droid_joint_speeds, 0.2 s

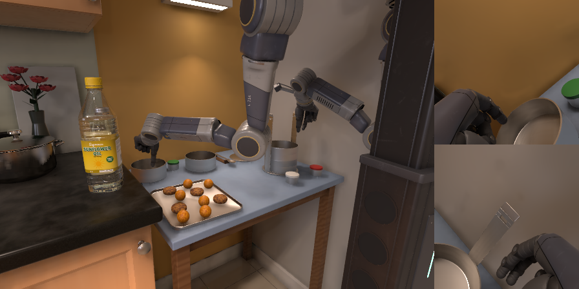R joints -7 8 -21 111 -40 -103 71, 432 -174 204, 14 -3 -99, 56 -82 10, 25, tips 15 27 124, 24 67 125, 6 67 125, -10 41 65, -22 39 59. L joints 1 18 49 77 35 -50 -62, 544 430 112, 37 4 -93, -92 -10 -38, 45, tips 15 -6 124, 15 -88 125, 6 -44 74, -10 -40 66, -21 -39 60. Torso joints 697. Base. Camera -395 501 403, 91 -33 -26, -35 -94 0

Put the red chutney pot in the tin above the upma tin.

[0.29, -0.10, 0.34, 0.08, 0.31, -0.13, 0.13, 0.73, 0.000, 0.000, 0.000, 0.000, 0.000, 0.000, 0.000, 0.000, 0.000, 0.000, 0.000, 0.000, 0.000, 0.000, 0.000, 0.00, 0.00, 0.00, 0.00, 0.00, 0.00, 0.00, 0.53, 0.000, 0.000, 0.000, 0.000, 0.000, 0.000, 0.000, 0.000, 0.000, 0.000, 0.000, 0.000, 0.000, 0.000, 0.000, 0.000, 0.000, 0.000, 0.00]
